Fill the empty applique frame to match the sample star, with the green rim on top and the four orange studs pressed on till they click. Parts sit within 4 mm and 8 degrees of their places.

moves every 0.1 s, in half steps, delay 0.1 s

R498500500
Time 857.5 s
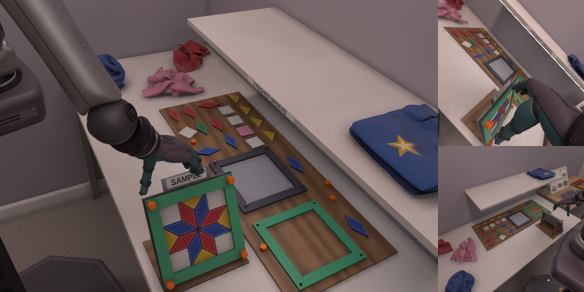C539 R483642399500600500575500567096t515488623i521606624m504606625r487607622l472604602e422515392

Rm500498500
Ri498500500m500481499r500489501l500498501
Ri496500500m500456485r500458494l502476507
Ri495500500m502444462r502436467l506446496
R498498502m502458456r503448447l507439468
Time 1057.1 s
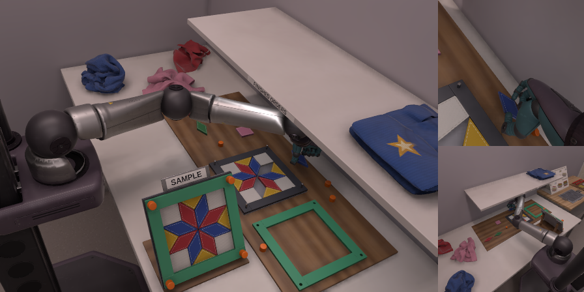C539 R577698482500600500569500573017t517524607i517568608m506544566r490541559l479540554e477654491

R399496417502530502500e448512553
R397500414500530502500e453514544
R399508413501532504500e456518538
R401514417501530504500e460520531
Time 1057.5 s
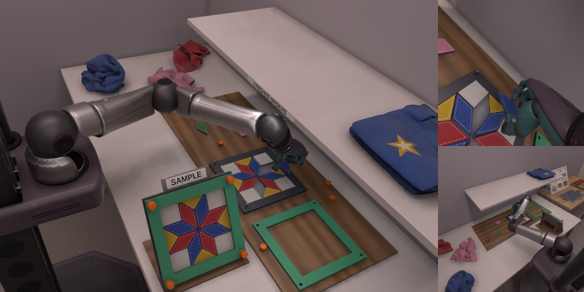C539 R563697471500600502579499561018t517524607i517568608m506545565r490542557l478541552e470655498

R418524430501526504500e471518521
R436530446500518502500e478520514
R462528466500512502500e485518509
R479520481
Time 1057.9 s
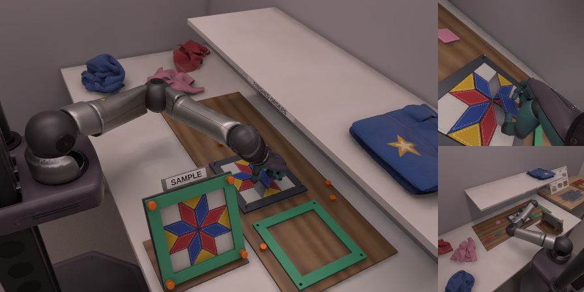C539 R549700459499600503588499548018t517524607i517568608m506545565r490542557l478541552e465658502

hold
R497504496
hold
hold
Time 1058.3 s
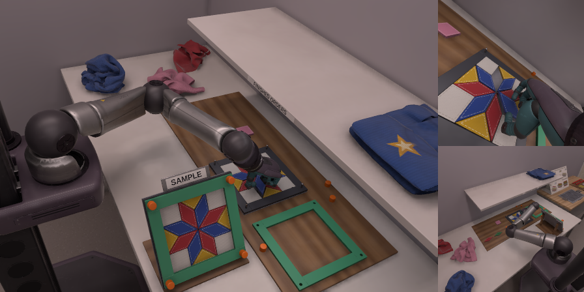C539 R546703457499600503589500546018t517524607i517568608m506545565r490542557l478541552e464660503

hold
R500500498500502500500
R500502498498502502500
R500504498
R500504498
R498506498500502500500
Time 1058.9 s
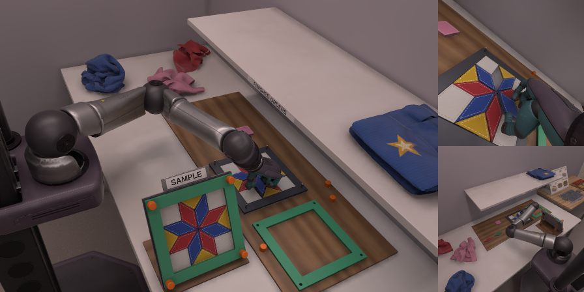C539 R546704457498600502589501545018t517524607i517568608m506545565r490542557l478541552e464660502

R498508498
R498510498
R500508498
hold
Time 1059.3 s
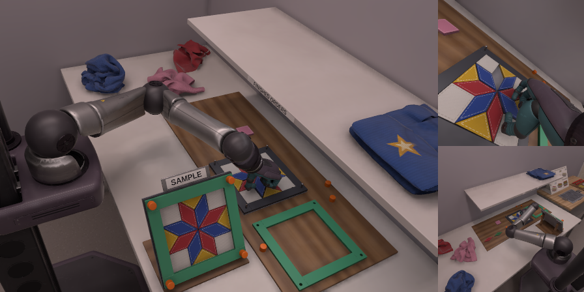C539 R546705457498600502590501544018t517524607i517568608m506545565r490542557l478541552e463661503

R500502500i500496499r500501500
Rt500501500i500499500
Rt500499500i500501500r500499500
Rt500496501i500503500r500499500
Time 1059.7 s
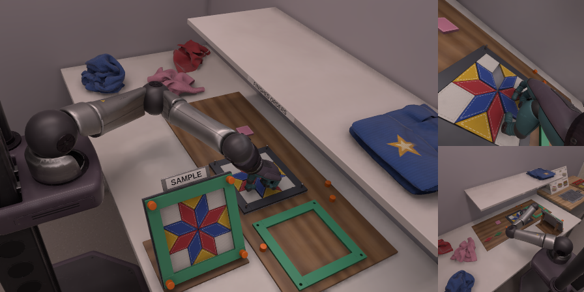C539 R546706457498600502590501544018t517524607i517569608m506545565r490542557l478541552e463661503

hold
Rt500498500i500503500m500499503r500500502l500499502
Rm500499504
hold
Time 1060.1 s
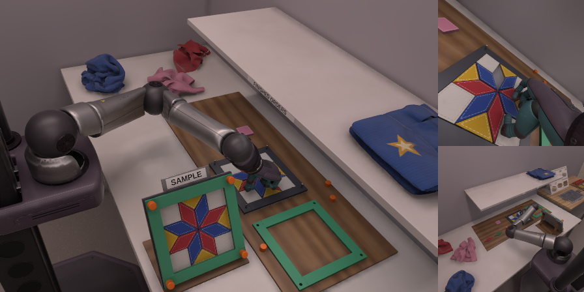C539 R546706457498600502590501544023t517520608i517571608m506544565r490541558l478541552e463661503

Rr500500502l500500502
R500492498
R498484498
R494468503m500500503r500500502l500500502e497492505
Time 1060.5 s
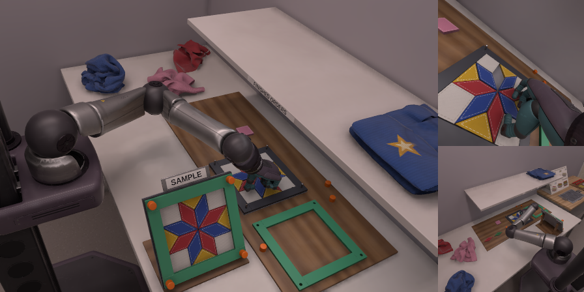C539 R546705457498600502590501544023t517521607i517572608m506544569r491541561l478540555e463660503

R488456514t499499499i499501499m500500504
R474456539500504500500m500500504r500500502
R458466566500506500500m500500503r499500502l500500502e431490548
R442480593500510500500e400500559
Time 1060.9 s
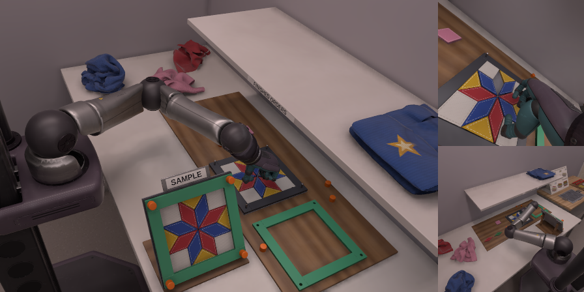C539 R543698462498600502590501543024t516520606i516573607m506544573r490541563l478540557e458658507

R432490606500510500500r500500502e380510560
R430496615500512500500r500500502e365512557
R428498615498512500500l501499501e360512547
R428500617498512500500r500499501e362514535
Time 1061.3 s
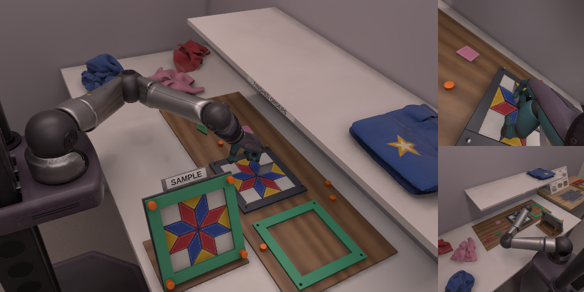C539 R533697479499600502593501537024t516520606i516573607m506544574r490541565l478540558e442659515

R428500615498510498500r500499501e362512525
R428500615500510498500e366514514
R426498616500510500500e369508507
R426498618500512500500e378510498
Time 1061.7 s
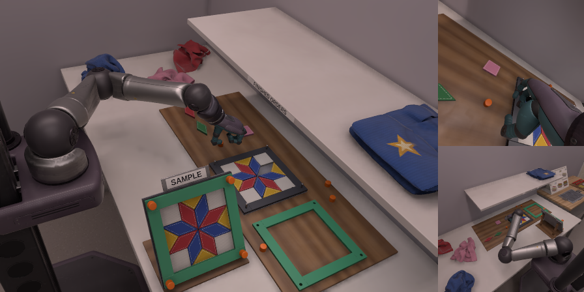C539 R520697499499600501595500531024t516520606i516573607m506544574r490540566l479539559e419661520

R428498617500512500500e385506492
R428498617500512498500e394510485
R428498617500512500500e408508483
R426498618500512500500e416512479
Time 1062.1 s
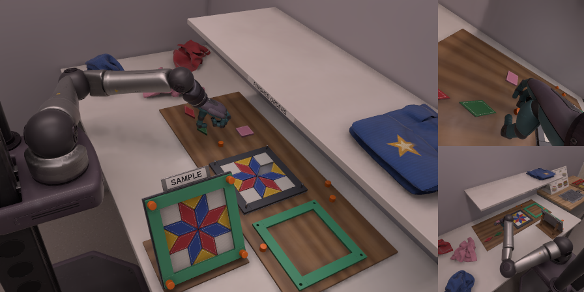C539 R506697522500600501597500524024t516520606i516573607m506544574r490540566l479539559e394663518

R428500615500512500500e428510479
R428504615500510500500e440512479
R431510611500510500500e452514481
R441520595500510500500e469518485
